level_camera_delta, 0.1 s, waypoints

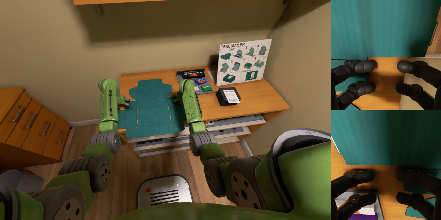R 120 703 579, 1 92 40, -99 7 -12, 28, tips 18 -23 130, 18 22 130, -18 23 130, -18 -23 130. L -311 710 514, -2 98 17, -99 0 -14, 29, tips 18 22 130, 18 -23 130, -18 -23 131, -18 23 131. Base. Camera 1471, 0 83 56, 100 0 0

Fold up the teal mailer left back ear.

R502490504490499501502t500499500i500502501m500500500r500500500 L499503499500499500502t500502501i500499502m500500500r500500500 B500500500
